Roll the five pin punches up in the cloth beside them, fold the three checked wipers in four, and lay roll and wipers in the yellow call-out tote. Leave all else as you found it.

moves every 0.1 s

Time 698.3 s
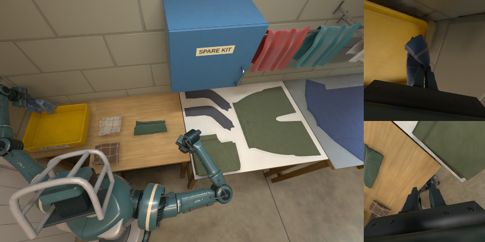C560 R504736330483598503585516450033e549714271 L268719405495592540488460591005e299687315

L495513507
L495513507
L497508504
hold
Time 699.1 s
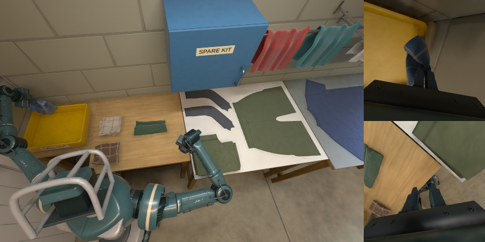C560 R504736330483598503585516450033e549714271 L266724407495591540488460591005e301689319

hold
hold
hold
hold
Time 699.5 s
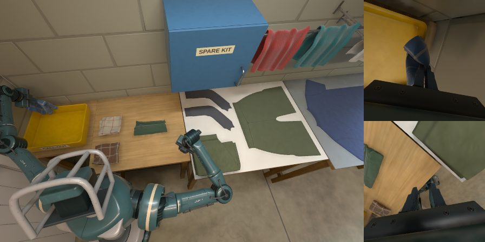C560 R504736330483598503585516450033e549714271 L266724407495591540488460591005e301689319

hold
hold
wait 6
L501501498
L501503495
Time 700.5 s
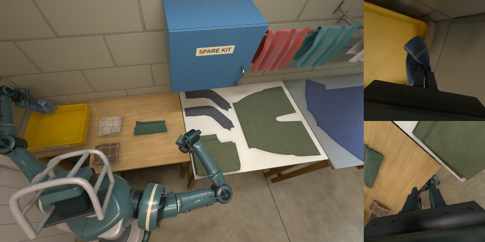C560 R504736330483598503585516450033e549714271 L266724407495591540488460591005e300689318

L501503493
L501504493
L500509496
L500515498
